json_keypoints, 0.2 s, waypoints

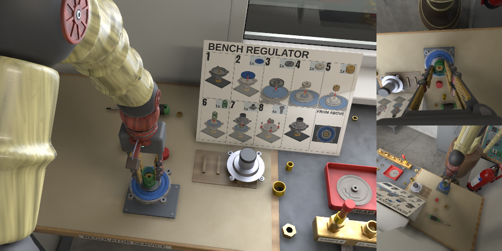R 444 -55 138, 1 0 -100, 5 100 0, 32. Camera -37 -179 950, 61 4 -79, 7 -100 1
{"arm": {"points": [442.7, -54.9, 258.5, 442.2, -80.8, 138.5, 445.1, -29.0, 138.5]}}

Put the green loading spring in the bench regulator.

{"arm": {"points": [442.5, -55.1, 254.0, 442.1, -79.8, 134.0, 444.8, -30.5, 134.0]}}
